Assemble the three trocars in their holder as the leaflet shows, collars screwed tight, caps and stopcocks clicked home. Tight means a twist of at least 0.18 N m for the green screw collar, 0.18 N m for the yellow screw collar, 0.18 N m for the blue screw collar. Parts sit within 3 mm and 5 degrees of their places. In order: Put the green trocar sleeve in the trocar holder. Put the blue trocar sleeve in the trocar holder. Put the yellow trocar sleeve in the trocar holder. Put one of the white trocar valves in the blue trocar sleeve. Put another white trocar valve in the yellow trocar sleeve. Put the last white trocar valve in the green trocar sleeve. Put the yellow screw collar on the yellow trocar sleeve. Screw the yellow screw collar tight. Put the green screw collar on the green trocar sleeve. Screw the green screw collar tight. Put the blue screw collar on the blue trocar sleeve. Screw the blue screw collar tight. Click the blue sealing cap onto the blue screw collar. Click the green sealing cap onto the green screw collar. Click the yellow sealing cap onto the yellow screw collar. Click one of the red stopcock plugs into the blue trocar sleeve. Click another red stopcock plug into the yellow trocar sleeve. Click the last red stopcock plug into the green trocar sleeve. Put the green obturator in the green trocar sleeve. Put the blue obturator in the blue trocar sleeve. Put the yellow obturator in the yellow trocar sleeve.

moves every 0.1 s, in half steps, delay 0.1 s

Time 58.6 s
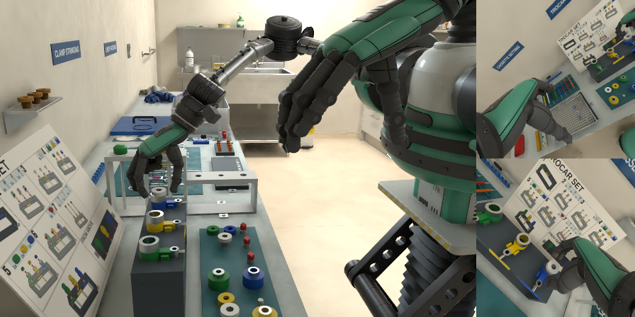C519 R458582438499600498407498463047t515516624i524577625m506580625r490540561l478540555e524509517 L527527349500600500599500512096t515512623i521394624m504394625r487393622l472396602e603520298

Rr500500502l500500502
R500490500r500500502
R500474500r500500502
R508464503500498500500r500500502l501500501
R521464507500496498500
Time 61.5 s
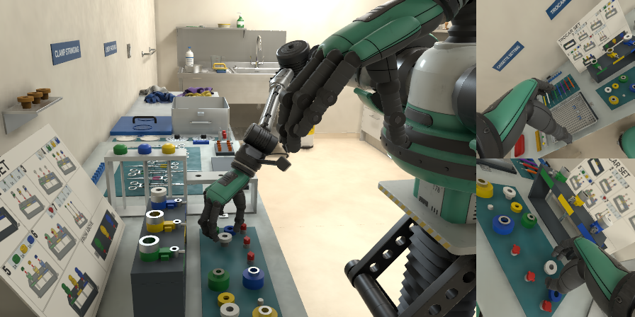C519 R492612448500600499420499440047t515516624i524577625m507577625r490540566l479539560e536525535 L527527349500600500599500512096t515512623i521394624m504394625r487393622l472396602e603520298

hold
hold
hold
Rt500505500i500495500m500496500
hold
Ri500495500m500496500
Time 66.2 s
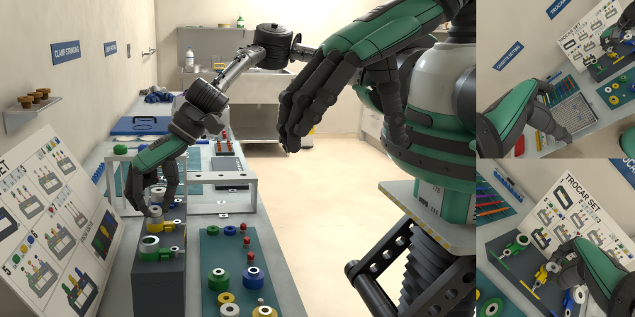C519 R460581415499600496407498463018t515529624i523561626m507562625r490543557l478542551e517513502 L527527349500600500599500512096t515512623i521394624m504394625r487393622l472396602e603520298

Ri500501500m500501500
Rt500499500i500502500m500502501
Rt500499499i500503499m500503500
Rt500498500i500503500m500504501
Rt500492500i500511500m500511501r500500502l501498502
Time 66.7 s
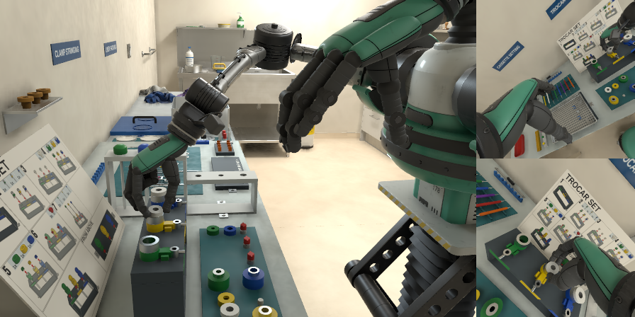C519 R460581415499600497407498463022t515526624i524563626m507563624r490543557l478542551e517513502 L527527349500600500599500512096t515512623i521394624m504394625r487393622l472396602e603520298

Rt500487500i500514500m500517501r500498506l500499503
Rt500491500m500516500r500499504l501498505
Rt500497500m500506500l500499503
Ri500501500m500499500r500500502
Rl500500502
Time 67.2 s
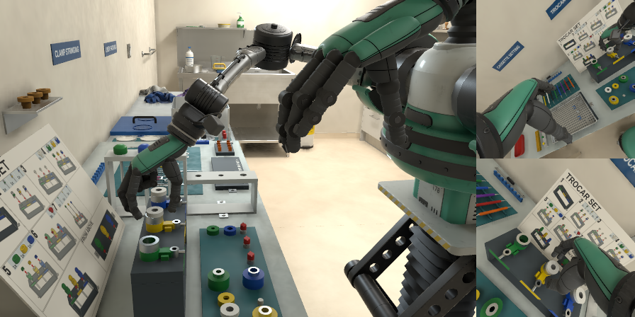C519 R460582415499600497407498463049t515515624i524578626m507580625r490542561l478540556e517514502 L527527349500600500599500512096t515512623i521394624m504394625r487393622l472396602e603520298

R500490500r500500502
R500474500r500500502
R509464495r500500502l501500502e504476498
R524464485500498500500
R548478465500492500500r500499501
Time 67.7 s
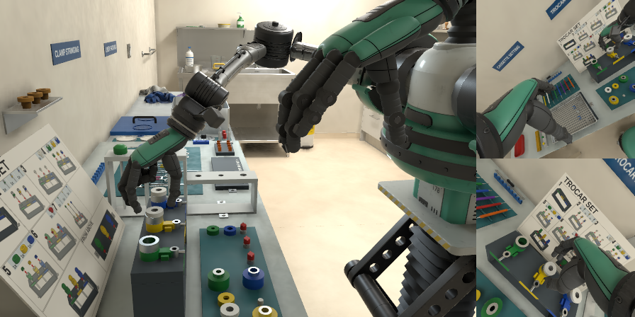C519 R461578414499600496407498463047t515516624i524577626m507578625r490541564l478540558e517511502 L527527349500600500599500512096t515512623i521394624m504394625r487393622l472396602e603520298

R573498444502486500500r500499501l500499501
R591518430502484500500
R598532425502484498500e488504450
R595546429502484498500e487512442
R588562434502484500500e487520442
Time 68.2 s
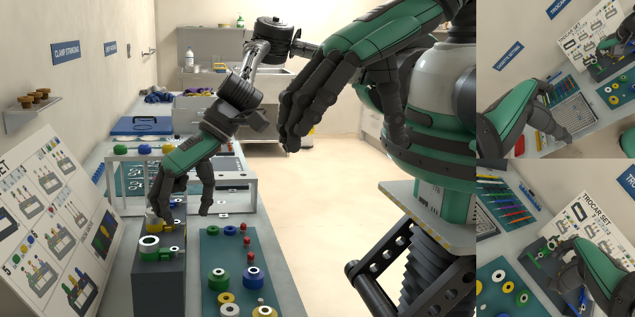C519 R479578401500600498412499453047t515516624i524577626m507578625r490540566l478539560e516510495 L527527349500600500599500512096t515512623i521394624m504394625r487393622l472396602e603520298

R575584445502484500500e487538444 Le498500500
R555600458500484500500e490552452
R535600476500488500500e492556465
R515582490500492500500e496546479
R504554498500496500500e497532488
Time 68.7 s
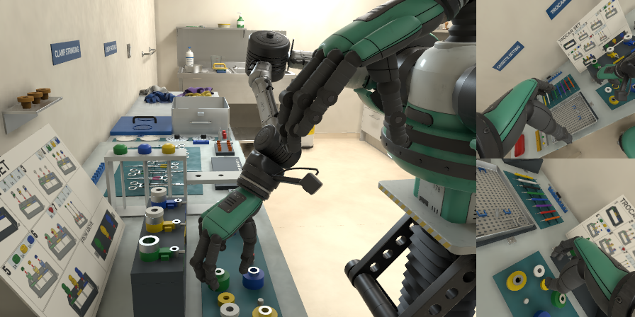C519 R496599388500600499419500442047t515516624i524577626m507578625r490540566l478539560e513519482 L527527349500600500599500512096t515512623i521394624m504394625r487393622l472396602e604520298

R500520500
hold
hold
hold
R500516500
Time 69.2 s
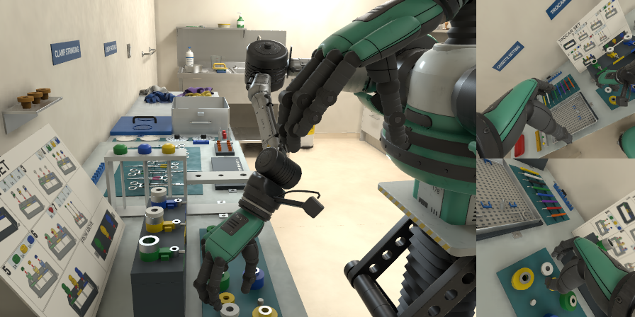C519 R497606388500600499420500440047t515516624i524577626m507578625r490540566l478539560e513523481 L527527349500600500599500512096t515512623i521394624m504394625r487393622l472396602e603521298

R498530500
R500536500e500534498
R500530500e502540504
R500518500e502530504
Re502514504
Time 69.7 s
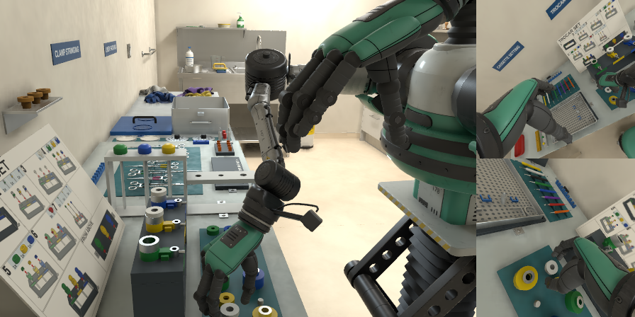C519 R497613388500600499420500440047t515516624i524577626m507578625r490540566l478539560e513529481 L527527349500600500599500512096t515512623i521394624m504394625r487393622l472396602e603520298

hold
hold
Rt500503500i500496500m500497500
Rt500505500i500494500m500495500
Ri500494500m500495500
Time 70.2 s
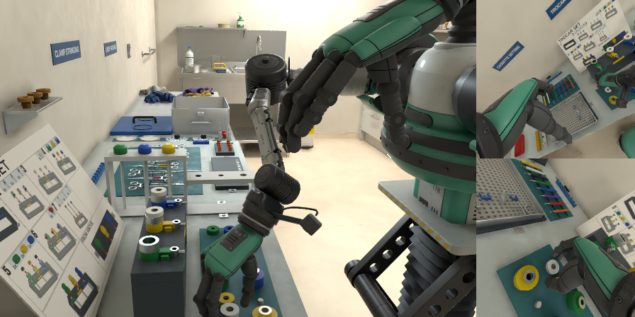C519 R496613388500600499420500440046t515516624i524576626m507577625r490540566l478539560e513531481 L527527349500600500599500512096t515512623i521394624m504394625r487393622l472396602e603520298

Rt500504500i500494500m500495500
Rt500504500i500494500m500495500
Rt500504500i500494500m500495500
Rt500504500i500493500m500495500
Rt500504500i500493500m500495500
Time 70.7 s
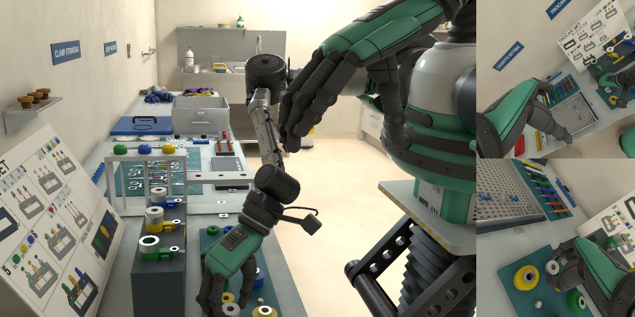C519 R497613388500600499420500440030t515523624i524567626m507569625r490540566l478539560e513531481 L527527349500600500599500512096t515512623i521394624m504394625r487393622l472396602e603520298

Rt500499500i500498499m500495500
Rm500495500
Rm500495500
Rt501504500i500498500m500500499
Rt501509499i499496500m500499499r500500499l501501498
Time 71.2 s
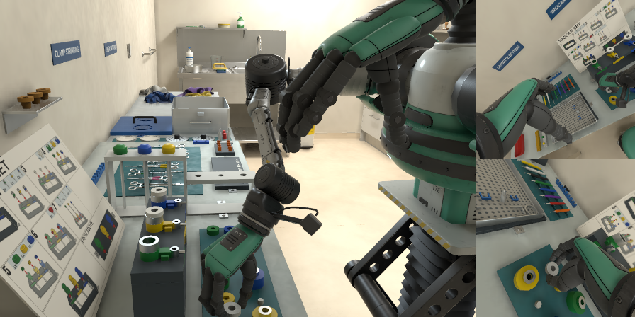C519 R497613388500600499420500440026t515522625i524563625m507562626r490540566l478539560e513531481 L527527349500600500599500512096t515512623i521394624m504394625r487393622l472396602e603520298

Rt500508499i499497500m500500499r500500497
R500498500i499497499m500498499l501500497
R500488500i500496499m500497499r500500497l500500497
R500472500r500500497
R504446502500504500500t501506499i500496499l500501498
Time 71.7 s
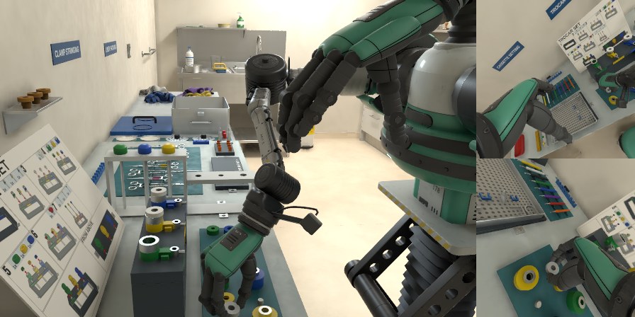C519 R497613388500600499420500440022t514525624i523562625m507563625r490540563l479539557e513531481 L527527349500600500599500512096t515512623i521394624m504394625r487393622l472396602e603520298

R505420505500510500500t501507499m499497500r500501498l500501498
R491398507500514500500i499496499r500501498e500446514
R469390508500516500500t501507498m500496499l500501498e503440510
R439398507500516500500t501508498i499495498r500501498e505446513
R414412508500516500500t501506499i499496499e505458509
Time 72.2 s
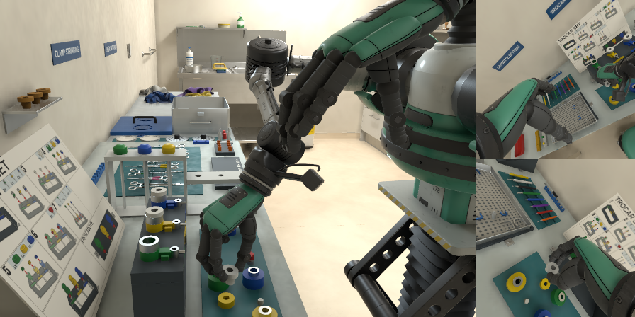C519 R495592389500600499415499448020t515527624i524561625m506561625r490541559l478541554e513520485 L527527349500600500599500512096t515512623i521394624m504394625r487393622l472396602e603520298

R396428510500518500500m500498499
R392440509498518502500
R400454508498514502500t500505499i500497499
R419470506500510502500
R449494504500506500500e500498486
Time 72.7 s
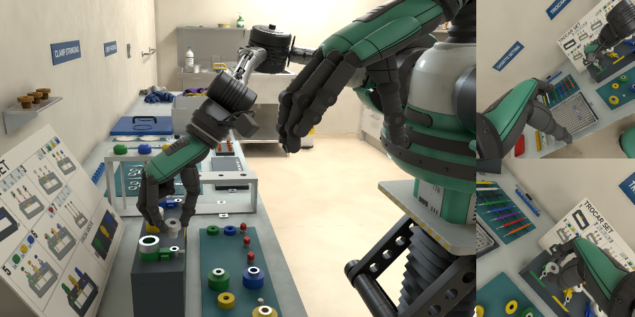C519 R470574391499600498408498460019t515527624i523560625m507561625r490542558l478541553e514514484 L527527349500600500599500512096t515512623i521394624m504394625r487393622l472396602e603520298

R478516501e499504490
R494518501
hold
hold
hold
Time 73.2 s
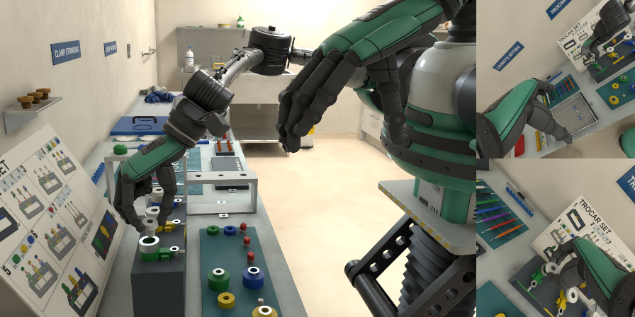C519 R463575391499600498407499463019t514527624i524560625m507561625r490542558l478541553e513515482 L527527349500600500599500512096t515512623i521394624m504394625r487393622l472396602e604520298

R498504500500502502500
R496510498
R498518498
R500522498
R500522500
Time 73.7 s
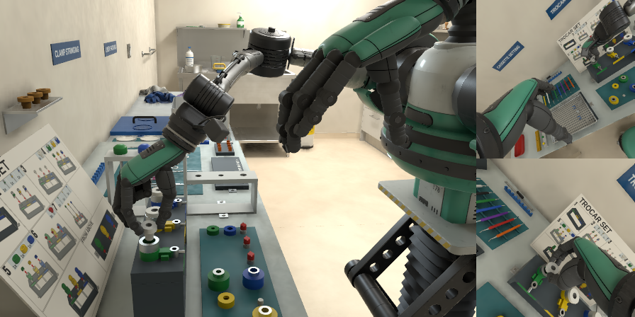C519 R463577391498600498407498463019t514527624i524560625m507561625r490542558l478541553e513516482 L527527349500600500599500512096t515512623i521394624m504394625r487393622l472396602e604520298

R500518500
R500512500
hold
Rt502506499i499496499
hold
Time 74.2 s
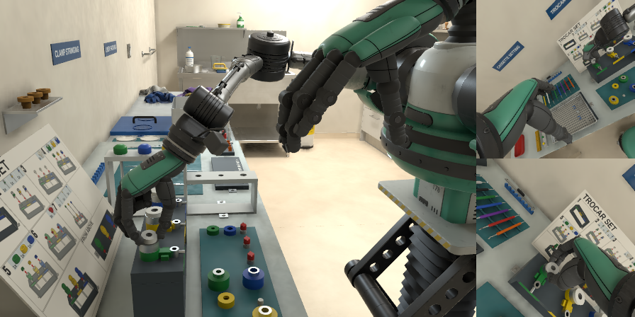C519 R463581391498600498407498463019t514527624i524560625m507560625r490542558l478541553e513518481 L527527349500600500599500512096t515512623i521394624m504394625r487393622l472396602e603520298

Rt501505499i500497499
Rt500502500i500499500m500499500
Rt499499500i500501500m500501500
Rt499499500i500502500m500502500
Rt500498500i500502500m500503500
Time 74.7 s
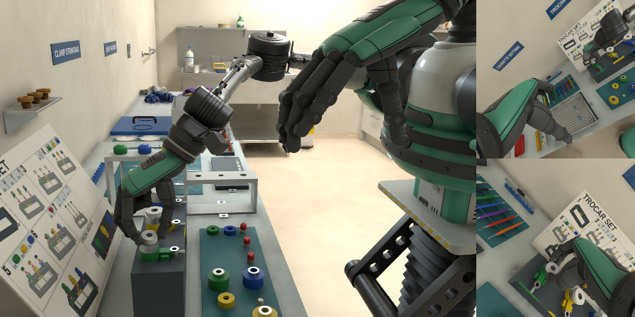C519 R463581391498600498407498463020t515525625i524561625m507561625r490542558l478541553e513518481 L527527349500600500599500512096t515512623i521394624m504394625r487393622l472396602e603520298

Rt500498500i500503500
Rt500495500i500507500m500508501r500500501l500500501
Rt501491500i500513500m500516501r500498503l500500502
Rt501487500i500517500m500519501r500497504l501498505
Rt501491500m500513500r500498504
